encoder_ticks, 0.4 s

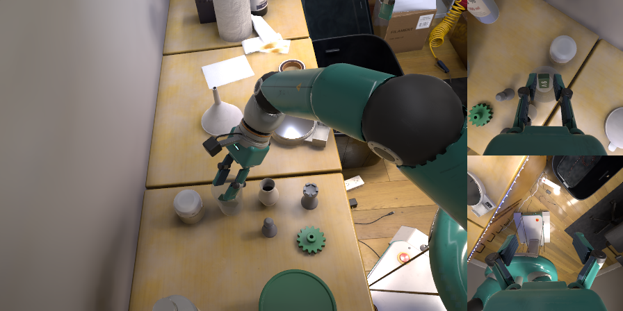R joints -10 28 79 -20 78 16, 524 -197 224, 0 0 -100, 0 -100 0, 96. L joints -1 40 92 -67 62 118, 570 346 93, 14 57 -81, 97 -23 0, 31. Torso joints 538. Camera 244 546 735, 47 -34 -82, -72 -68 -13
1931,2365,2946,1818,2932,2225,96,2036,2499,3097,1281,2755,3389,31,538

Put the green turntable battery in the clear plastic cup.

1931,2365,2947,1818,2932,2224,96,2003,2462,3083,1319,2799,3348,36,538
